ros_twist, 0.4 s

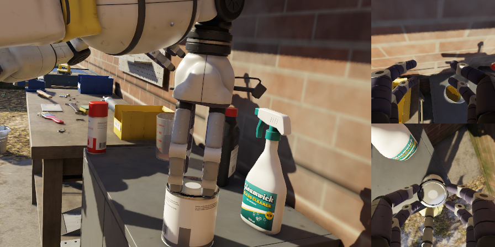R 801 -24 143, 0 0 -100, 7 -100 0, 80, tips 29 -52 235, 29 53 234, -29 52 234, -29 -53 235. L 600 625 340, 74 35 -57, 42 -91 0, 100, tips 30 63 235, 29 -62 235, -29 -62 235, -29 63 235. Camera 872 -703 390, -14 97 -21, 98 16 10

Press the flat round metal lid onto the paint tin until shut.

right_twist: {linear: {x: -0.029, y: -0.014, z: 0.121}, angular: {x: 0.20, y: -0.58, z: 0.25}}
right_gripper: {position: 0.128}
right_thumb: {thumb_x: 0.000, thumb_y: -0.063, thumb_z: 0.000}
right_index: {index_x: 0.000, index_y: 0.062, index_z: 0.000}
right_middle: {middle_x: 0.000, middle_y: 0.062, middle_z: 0.000}
right_ring: {ring_x: 0.000, ring_y: -0.063, ring_z: 0.000}
left_twist: {linear: {x: 0.000, y: 0.000, z: 0.000}, angular: {x: 0.00, y: 0.00, z: 0.00}}
left_gripper: {position: 0.100}
left_thumb: {thumb_x: 0.000, thumb_y: 0.000, thumb_z: 0.000}
left_index: {index_x: 0.000, index_y: 0.000, index_z: 0.000}
left_middle: {middle_x: 0.000, middle_y: 0.000, middle_z: 0.000}
left_ring: {ring_x: 0.000, ring_y: 0.000, ring_z: 0.000}
